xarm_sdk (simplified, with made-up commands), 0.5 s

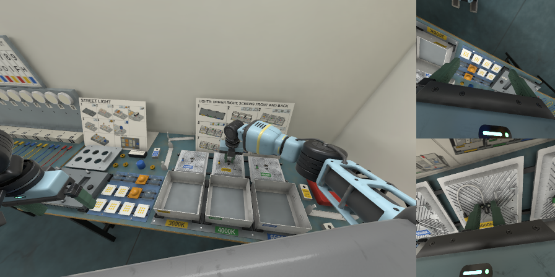R 567 -188 54, 0 1 -100, -26 -97 -1, 23. L 312 332 266, 0 0 -100, 1 100 0, 110. Base. Head -8 42. Camera 113 -11 637, 74 -10 -67, -14 -99 0
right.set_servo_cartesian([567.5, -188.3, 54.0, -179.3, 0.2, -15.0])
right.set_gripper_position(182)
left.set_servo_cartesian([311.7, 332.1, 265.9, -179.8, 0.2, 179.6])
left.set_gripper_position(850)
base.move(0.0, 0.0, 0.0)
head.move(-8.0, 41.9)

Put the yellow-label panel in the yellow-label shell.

right.set_servo_cartesian([544.2, -150.3, 136.5, -179.3, 0.5, -15.0])
right.set_gripper_position(3)
left.set_servo_cartesian([311.4, 332.2, 266.7, -179.8, 0.3, 179.6])
base.move(-0.1, 0.2, 0.0)
head.move(-8.1, 41.8)
